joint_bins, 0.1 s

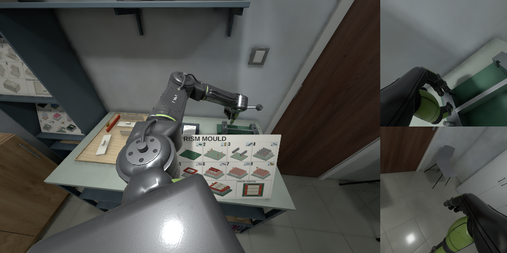R joints 129 93 -83 126 -85 96 -147, 330 -379 1210, 0 0 -100, 100 1 0, 96, tips 15 -12 123, 21 106 124, 4 106 125, -13 107 122, -28 104 102. L joints 94 63 -116 81 53 -64 93, 540 525 921, 2 4 -100, -52 -85 -4, 23, tips 15 -28 124, 24 -66 126, 6 -66 125, -10 -40 66, -21 -39 60. Torso joints 460. Base. Head 66 43. Camera 56 75 1434, 30 67 -68, 91 -41 0

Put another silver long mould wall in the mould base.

128 128 128 128 128 128 128 255 128 128 128 128 128 128 128 128 128 128 128 128 128 128 128 131 142 129 136 126 128 121 61 128 128 128 128 128 128 128 128 128 128 128 128 128 128 128 128 128 128 128 128 128
